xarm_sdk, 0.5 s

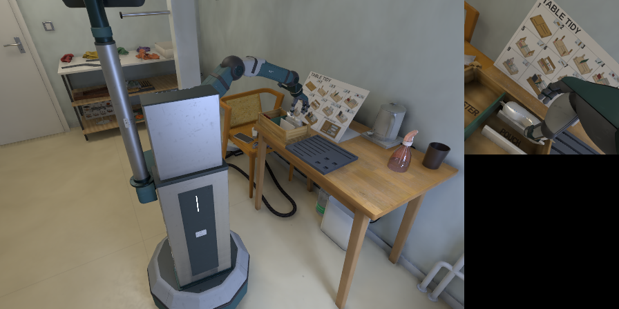R 210 -696 873, 6 8 -100, 8 -99 -7, 62, tips 15 8 125, 24 86 125, 6 85 125. Base. Camera -870 136 1475, 77 -31 -56, -38 -92 -2
arm.set_servo_cartesian([209.7, -696.2, 873.0, -175.9, -3.9, 4.6])
arm.set_gripper_position(552)
arm.move_thumb(15.1, 8.0, 124.6)
arm.move_index(23.7, 85.6, 125.5)
arm.move_middle(6.4, 85.0, 125.1)
base.move(0.0, 0.0, 0.0)

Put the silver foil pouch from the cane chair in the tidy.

arm.set_servo_cartesian([209.6, -696.3, 912.6, -175.8, -3.8, 4.6])
arm.set_gripper_position(554)
arm.move_thumb(14.7, 7.2, 124.8)
arm.move_index(23.4, 85.8, 125.2)
arm.move_middle(6.4, 85.1, 125.1)
base.move(-0.1, 0.0, 0.0)
